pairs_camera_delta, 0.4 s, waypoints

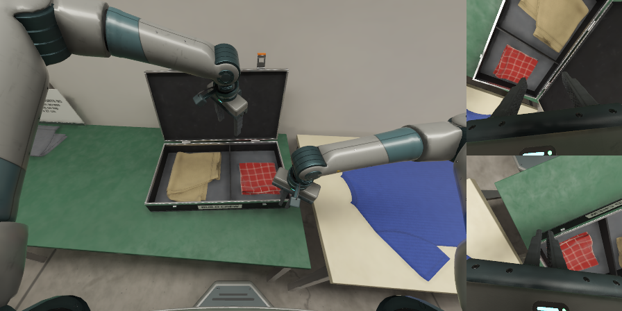R 190 175 653, 0 61 80, -85 -42 32, 12. L -15 -114 659, 2 38 92, -68 -67 29, 79. Base. Head 0 49. Camera 808, 0 -66 -75

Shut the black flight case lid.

R: position x=-26 y=+38 z=-21 rotation rx=+0.5 ry=-13.1 rz=-17.1 grip=-3 | L: position x=-20 y=-97 z=-18 rotation rx=+8.2 ry=-6.6 rz=-16.4 grip=+6 | base forward=+0 left=+0 turn_left=+0.0
